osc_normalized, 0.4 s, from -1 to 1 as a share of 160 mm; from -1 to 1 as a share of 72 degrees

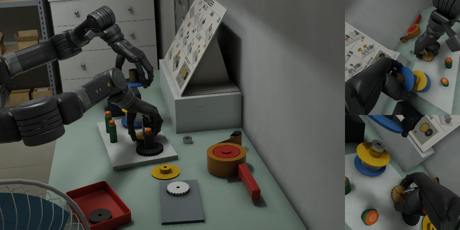R 584 -118 900, 0 0 -100, 92 38 0, 50, tips 15 14 124, 24 78 125, 6 79 125, -10 41 61, -21 40 55. L 575 33 1018, 0 0 -100, -81 58 0, 81, tips 14 -2 125, 21 -97 127, 4 -100 125, -13 -97 122, -27 -96 107. Base. Camera 442 -1449 1537, 16 90 -40, 98 -19 -4

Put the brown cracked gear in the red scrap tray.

[-0.001, -0.001, 0.343, 0.000, 0.000, 0.000, 0.27, -0.006, -0.004, -0.001, 0.000, -0.006, -0.001, 0.000, 0.000, 0.000, 0.001, 0.003, -0.015, -0.004, -0.001, -0.014, 0.000, 0.000, 0.000, 0.000, 0.000, 0.000, -0.38, 0.000, 0.000, 0.000, 0.000, 0.000, 0.000, 0.000, 0.000, 0.000, 0.000, 0.000, 0.000, 0.000, 0.000, 0.000, 0.000, 0.000, 0.000]
